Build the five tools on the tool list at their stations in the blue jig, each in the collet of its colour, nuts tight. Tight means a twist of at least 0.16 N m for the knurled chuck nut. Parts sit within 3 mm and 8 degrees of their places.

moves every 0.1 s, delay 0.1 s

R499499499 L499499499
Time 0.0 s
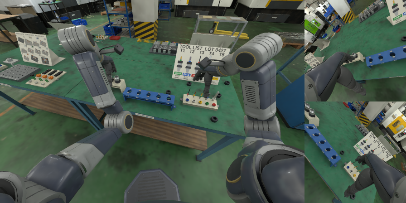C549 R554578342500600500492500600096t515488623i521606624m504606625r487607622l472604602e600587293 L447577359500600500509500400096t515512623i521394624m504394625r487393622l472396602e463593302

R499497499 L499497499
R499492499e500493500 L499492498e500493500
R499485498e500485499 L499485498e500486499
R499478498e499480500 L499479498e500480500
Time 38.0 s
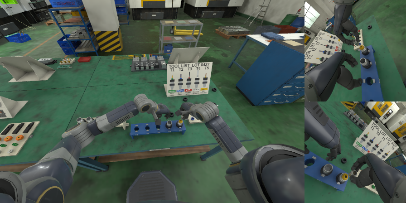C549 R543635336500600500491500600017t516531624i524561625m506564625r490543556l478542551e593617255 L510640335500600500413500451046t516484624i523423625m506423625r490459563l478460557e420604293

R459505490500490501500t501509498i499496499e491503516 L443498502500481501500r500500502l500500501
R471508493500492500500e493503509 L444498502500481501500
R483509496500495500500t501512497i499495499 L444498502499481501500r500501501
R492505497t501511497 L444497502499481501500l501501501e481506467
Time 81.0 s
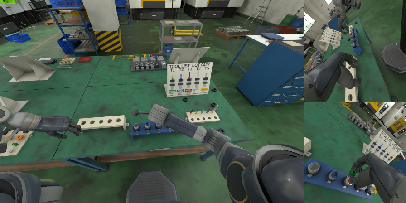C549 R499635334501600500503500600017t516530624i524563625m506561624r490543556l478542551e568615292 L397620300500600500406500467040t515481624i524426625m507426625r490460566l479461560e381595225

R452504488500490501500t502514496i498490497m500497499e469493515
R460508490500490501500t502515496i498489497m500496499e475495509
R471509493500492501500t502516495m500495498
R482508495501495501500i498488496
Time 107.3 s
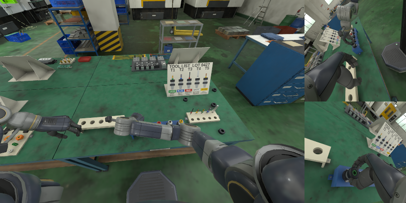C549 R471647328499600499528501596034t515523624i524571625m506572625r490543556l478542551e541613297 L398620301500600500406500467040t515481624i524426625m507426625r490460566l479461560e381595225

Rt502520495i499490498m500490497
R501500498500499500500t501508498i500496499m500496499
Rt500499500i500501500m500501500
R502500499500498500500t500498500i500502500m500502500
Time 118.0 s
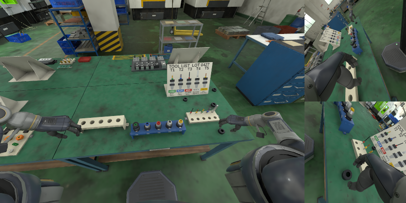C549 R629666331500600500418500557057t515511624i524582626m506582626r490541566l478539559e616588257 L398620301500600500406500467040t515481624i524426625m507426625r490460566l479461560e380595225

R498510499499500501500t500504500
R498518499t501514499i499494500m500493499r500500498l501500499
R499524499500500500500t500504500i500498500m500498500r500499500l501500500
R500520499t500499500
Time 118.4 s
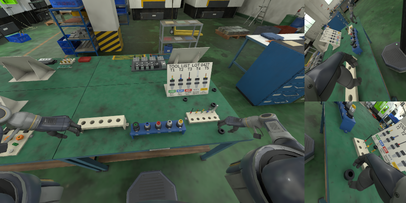C549 R628672331499600499418500557045t515519624i524578626m506578625r490541565l479539559e615590260 L398620301500600500406500467040t515481624i524426625m507426625r490460566l479461560e380595225

R500513499l500500501
R500507499i500501500r500500501
R499505499
hold
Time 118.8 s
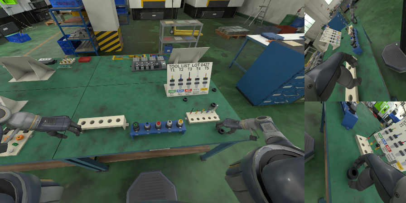C549 R628677331499600500418500557049t515515624i524579626m506579626r490540566l479539559e612593264 L398620301500600500406500467040t515481624i524426625m507426625r490460566l479461560e380595225

hold
hold
Rt500509500i500491500m500495500
Rt500511500i500489500
Rt500505500i500494500m500495500
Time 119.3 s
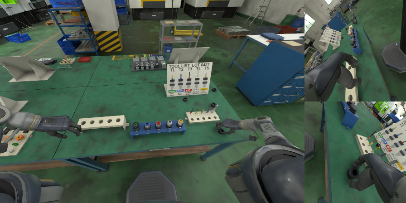C549 R628678331500600500418500557043t515518624i524575626m506577626r490540566l479539560e612594264 L398620301500600500406500467040t515481624i524426625m507426625r490460566l479461560e380595225

Rt500499500i500499500m500494500
hold
Rt501510498i499493498m500496498
Rt502528492i498485496m500490496r500500497l500500498
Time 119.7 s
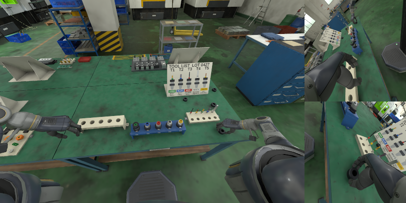C549 R628678331500600500418500557038t515519625i524572626m506571626r490540566l479539560e612594264 L398620301500600500406500467040t515481624i524426625m507426625r490460566l479461560e380595225

Rt503531491i498485496m500489495l501500497
R500496499i498485496r500500497
R500490499i498484496m500488496r500500497l501501497
R490483499500495500500t503527492i498485496m500489496r500500497e507491490
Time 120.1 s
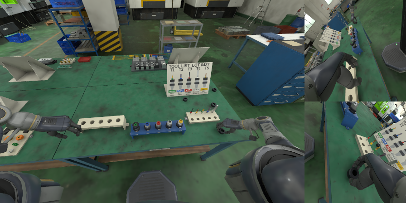C549 R628677331500600500418500557034t515522624i524571625m506571625r490540563l479539557e612594264 L398620301500600500406500467040t515481624i524426625m507426625r490460566l479461560e380595225

R472477499500487500500t502525493i498486497m500490497l500500498e509488488
R458474499500479500500t503527492m500489496r500500497l500500498e507488490
R449473499500474500500t503528491i498485496l500500498e506488498
R446472499500471500500t503529491i498484496m500488496r500501497l500501498e505487505
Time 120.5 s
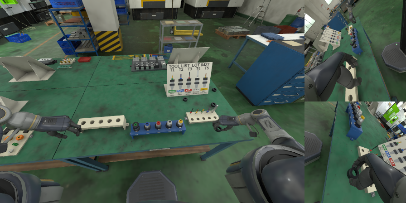C549 R615667331500600500406500535034t515522624i524571625m506571625r490540560l479540554e615589259 L398620301500600500406500467040t515481624i524426625m507426625r490460566l479461560e380595225

R445472499500471501500t503527492i498485496m500489496l500501498e503487512
R445473499500471501500e501488517
R446473499500471501500t502525493i498486497m500490497r500501499e499489523
R445472498500471501500t502524493l500501499e497488529
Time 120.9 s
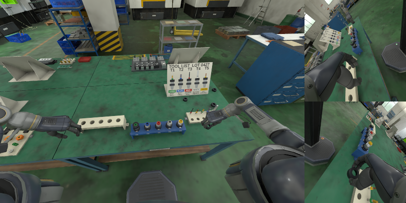C549 R590655331500600500400500491034t515522624i524571625m506571625r490541557l478541552e617583263 L398620301500600500406500467040t515481624i524426625m507426625r490460566l479461560e380595225

R445472499500471500500m500491497r499501499e494486533
R446473499500471500500t502523494i498487497r499501499e490487538
R446473499500471501500t502522494r499501499e485488542
R444476498499471501500t502521495i498488497r500502499e479490544
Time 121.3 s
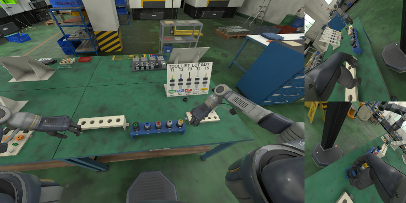C549 R566643331501600500415500448034t515522624i524571626m506571625r490542556l478542551e615577277 L398620301500600500406500467040t515481624i524426625m507426625r490460566l479461560e380595225

R443484498500471500500m500492498e472494546
R441493499500471500500e464496548
R440497499500471500500e456500547
R440499499500471501500e449500544
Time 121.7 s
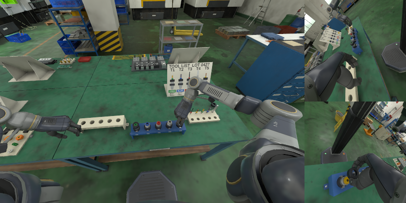C549 R540637330501600500447500415034t515522624i524571626m506571625r490543556l478542551e603574297 L398620301500600500406500467040t515481624i524426625m507426625r490460566l479461560e381595225

R440500498500471501500e442498541
R440500498500472500500e435498536
R440499498500472500500t502520495e430497529
R444500498501471501500e429496521
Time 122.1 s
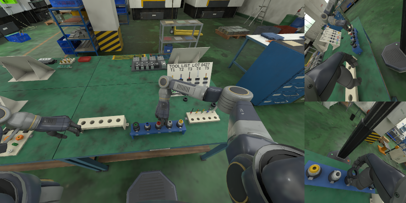C549 R513637330501600499489499401034t515522624i524571626m506571625r490543556l478542551e578573315 L398620300500600500406500467040t515481624i524426625m507426625r490460566l479461560e381595224

R450503498501471501500e430495513
R461505498500475500500
R474506498501482500500
R486504498501490501500
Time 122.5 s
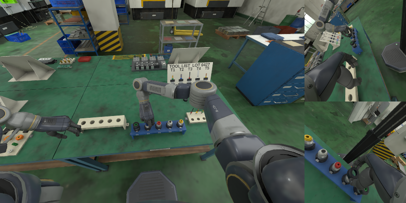C549 R493639330501600499529499404034t515522624i524571626m506571625r490543556l478542551e549572322 L398620300500600500406500467040t515481624i524426625m507426625r490460566l479461560e381595224

R496502499500496501500
hold
R501499499
hold
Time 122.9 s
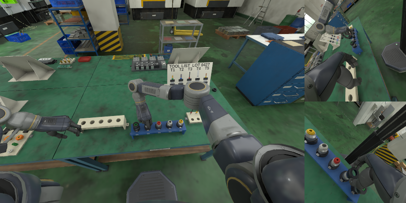C549 R490640330500600499535499406034t515522624i524571626m506571625r490543556l478542551e542572321 L398620300500600500406500467040t515481624i524426625m507426625r490460566l479461560e381595225

R501500499
R502502499
R503504499
R502507499
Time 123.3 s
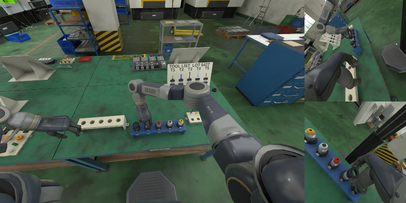C549 R490641330500600500535500406034t515522624i524571626m506571625r490543556l478542551e542572321 L398620300500600500406500467040t515481624i524426625m507426625r490460566l479461560e381595225

R501508499
R501508498
R501507498
R501506499
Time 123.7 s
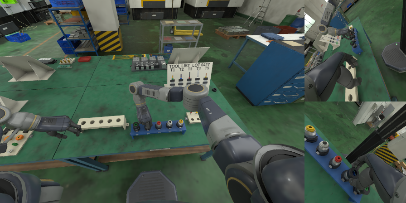C549 R490645330500600499534499406034t515522624i524571626m506571625r490543556l478542551e542574321 L398620300500600500406500467040t515481624i524426625m507426625r490460566l479461560e381595224

R501504499
hold
hold
R501500499501523500500t503521495e516503501
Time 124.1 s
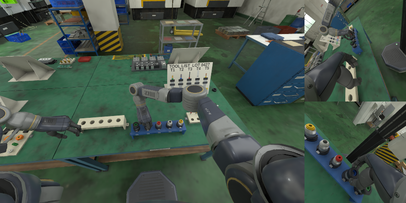C549 R490646330500600500535500406034t515522624i524571626m506572625r490543556l478542551e541576320 L398620300500600500406500467040t515481624i524426625m507426625r490460566l479461560e381595225

R501500499501547500500
R501500499500555501500e550512496
R501500499500555501500
R501500499500555500500e554512486
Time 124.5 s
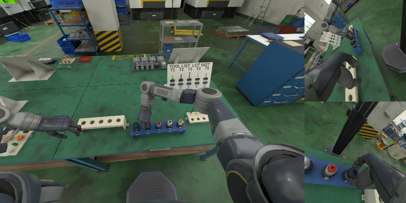C549 R490646330500600500468500405034t516522624i524571626m506572625r490543556l478542551e555579320 L398620300500600500406500467040t515481624i524426625m507426625r490460566l479461560e381595225

R501500499500555500500
R501500499500554500500e549506480
R501500499500553501500
R500500500500546501500e531494486
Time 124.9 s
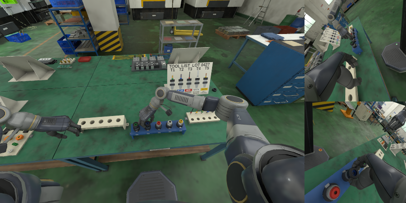C549 R490646330501600500408501460034t515522624i524571626m506571625r490543556l478542551e578583312 L398620300500600500406500467040t515481624i524426625m507426625r490460566l479461560e381595225

R501500500500539500500
R501501499500536500500e513500491
R500501499500536500500e509526482
R500500499500537500500e503536480
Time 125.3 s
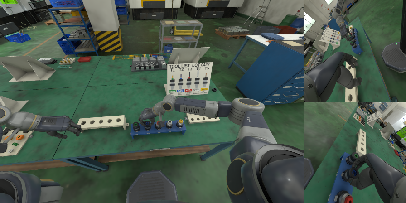C549 R490647330500600500402500519034t515522624i524571626m506571625r490543556l478542551e589581307 L398620301500600500406500467040t515481624i524426625m507426625r490460566l479461560e381595225

R501501499500538500500
R500501499500543499500
R500500500500549499500
R500500500501553500500
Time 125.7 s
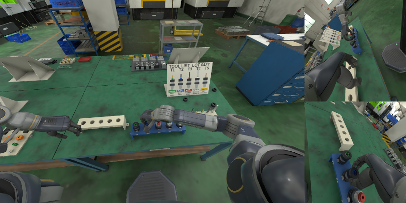C549 R489646330500600499432500573034t515522624i524571626m506571625r490543556l478542551e587597299 L398620301500600500406500467040t515481624i524426625m507426625r490460566l479461560e381595225

R501500500501556499500e450533497
R501500500500557499500
R501500500500555499500e442514505
R501501499500539499500
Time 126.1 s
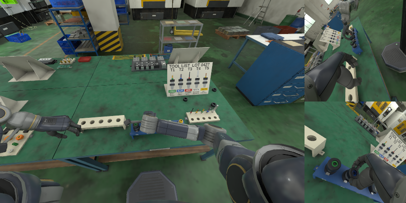C549 R489646330498600500510500600034t515522624i524570626m506571625r490543556l478542551e567612296 L398620301500600500406500467040t515481624i524426625m507426625r490460566l479461560e381595225

R501500499500517499500
hold
hold
R502500499499499499500t503518496i498490498m500493498
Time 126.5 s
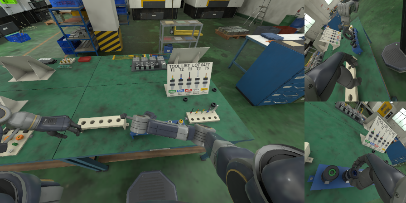C549 R489646330499600501534500594034t514522624i524570626m506571625r490543556l478542551e557614297 L398620301500600500406500467040t515481624i524426625m507426625r490460566l479461560e381595225

R502501499500498499500t501508498i499495499m500497499
Rt499500500i500501500m500501500
R501500499500495500500t499499500i500502500m500502500
R501500499499477500500t500498500i500503500m500503500
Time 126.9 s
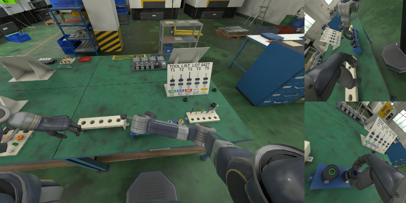C549 R490646331500600501531499595037t514520624i524571626m506572625r490543556l478542551e558614297 L398620301500600500406500467040t515481624i524426625m507426625r490460566l479461560e381595225

R502500499499457500500t500497500i500504500m500504500e544490498
R503500499500448500500t500496500i500505500m500504500r500499502l500499501
R503500498500446500500t500497500r500498506l500499503e552474500
R502499498500447500500t501499500m501501500r500498504l500499503
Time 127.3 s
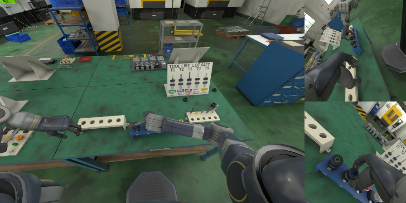C549 R490647330500600500468500595045t514517625i524576626m506577625r490543557l478541551e573610296 L398620301500600500406500467040t515481624i524426625m507426625r490460566l479461560e381595225

R501499498500448501500r500497504l501498506
R501499498499454501500r500498504l501499503e525457517
R502499500499461501500t500501500l500500503
R501499500500464501500l500500502
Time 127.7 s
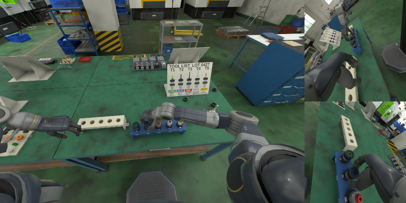C549 R490647330501600500412501548047t515516624i524577626m507577625r490539563l479539557e589593300 L398620301500600500406500467040t515481624i524426625m507426625r490460566l479461560e381595225

R501498500500465501500r500500502
R501499500500465501500
R500499500500464501500r500501501l501500501
R500499500499459500500r500501501
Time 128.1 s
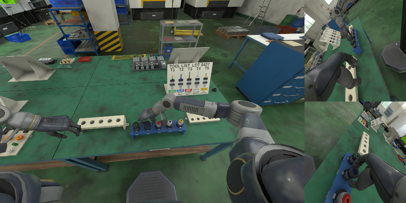C549 R490647330500600500400500496046t515517624i524577626m507577625r490539565l478539559e588584306 L398620301500600500406500467040t515481624i524426625m507426625r490460566l479461560e381595225

R500499500499452500500
R500499499500448501500e458495521
R500499499500446501500
R500499500500445500500
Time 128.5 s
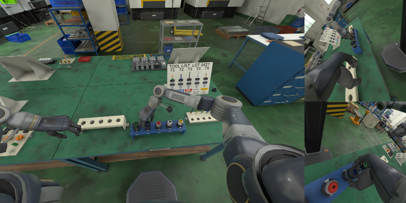C549 R490647330500600500429500429046t515517624i524577626m507577625r490540566l479539559e574584313 L398620300500600500406500467040t515481624i524426625m507426625r490460566l479461560e381595225

R500500499501444500500e441485516
R500499499501444500500
R501499499501445499500e446485505
R501499499501458499500
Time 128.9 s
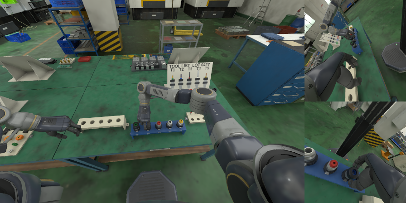C549 R490646330499600499507499400046t515517624i524577626m507577625r490540566l479539559e550579320 L398620300500600500406500467040t515481624i524426625m507426625r490460566l479461560e381595224

R501499500501480499500
hold
hold
R502500499500500500500
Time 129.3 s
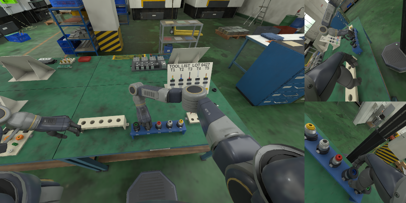C549 R490646330500600500535500406046t515517624i524577626m507577625r490540566l479539559e541576320 L398620300500600500406500467040t515481624i524426625m507426625r490460566l479461560e381595225

hold
hold
hold
hold
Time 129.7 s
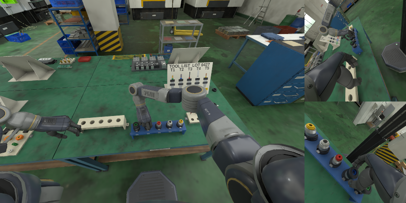C549 R490646330500600500535500406046t515517624i524577626m507577625r490540566l479539559e541576320 L398620300500600500406500467040t515481624i524426625m507426625r490460566l479461560e381595225

R503500499
hold
hold
hold
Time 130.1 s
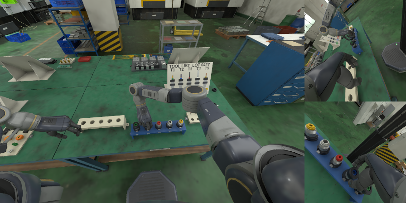C549 R490646330500600500535500406046t515517624i524577626m507577625r490540566l479539559e541576320 L398620300500600500406500467040t515481624i524426625m507426625r490460566l479461560e381595225

R501499499t500504500i500495500m500495500
Rt500505500i500494500
Rt500505500i500494500m500495500
Rt500505500i500494500m500500499
Rt500504500i499499500
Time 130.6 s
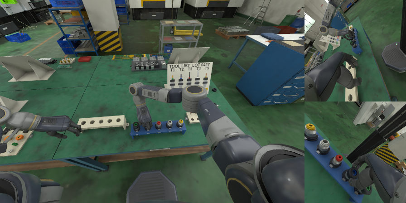C549 R490646330500600500535500406037t515521625i524572626m507574626r490540566l479539559e541576320 L398620300500600500406500467040t515481624i524426625m507426625r490460566l479461560e381595225

Rt501515497i499491498m499491498r500500499l500500499
Rt503531490i498483495m499482495r500500497l500500497
Ri498482495
R501499499500504500500t502527491r500500497
R502499499500524500500t502525492i498485496m500485495r500500497l501501498
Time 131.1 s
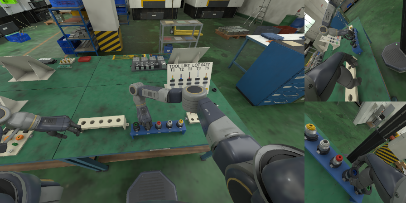C549 R490646330501600500534500406033t515524624i524571626m506573625r490540563l479540557e541576320 L398620300500600500406500467040t515481624i524426625m507426625r490460566l479461560e381595225

R502500499501545500500t502523493m500486496l501501498e538509499
R502500499501553500500i498486497r500500497l501501498
R502500499500555501500r500500497l500500498e555513490
R502500500500556501500l500500498
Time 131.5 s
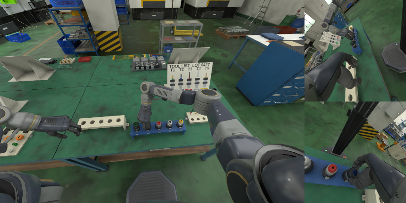C549 R490647330501600500469500405034t515523624i525571626m507573625r490540560l479541554e555580319 L398620300500600500406500467040t515481624i524426625m507426625r490460566l479461560e381595225

R502500500500556500500t503522494i498487497m499487497r500501498l500500498e554512480
R502500500501555500500t503521495r500501498l500501498
R502500500501553500500t502519495i498488497m499488497e543502479
R502500500500548501500t502518495m500489497r499501499
